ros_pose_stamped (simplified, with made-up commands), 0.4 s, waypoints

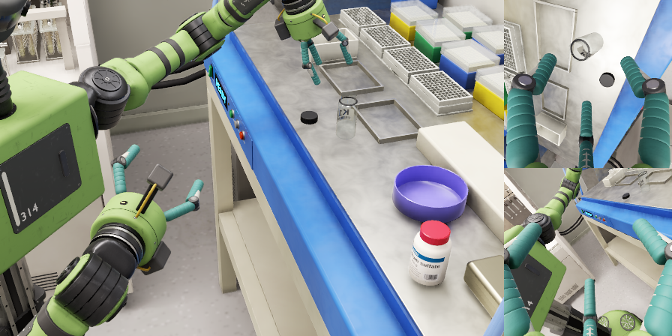R 371 10 227, -31 95 -5, 95 31 5, 102. L 387 556 175, 34 22 -91, -9 -96 -27, 78. Camera 848 -537 742, -42 71 -57, 86 50 -1
right_pose: {position: {x: 0.3715, y: 0.0101, z: 0.2272}, orientation: {x: -0.411, y: -0.597, z: -0.419, w: 0.547}}
right_gripper: {position: 0.1019}
left_pose: {position: {x: 0.3867, y: 0.5556, z: 0.1753}, orientation: {x: -0.976, y: 0.068, z: -0.168, w: 0.124}}
left_gripper: {position: 0.0780}

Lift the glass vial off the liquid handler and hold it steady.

right_pose: {position: {x: 0.3664, y: 0.0244, z: 0.2029}, orientation: {x: -0.389, y: -0.559, z: -0.449, w: 0.579}}
left_pose: {position: {x: 0.4086, y: 0.5801, z: 0.1553}, orientation: {x: -0.973, y: 0.137, z: -0.109, w: 0.152}}
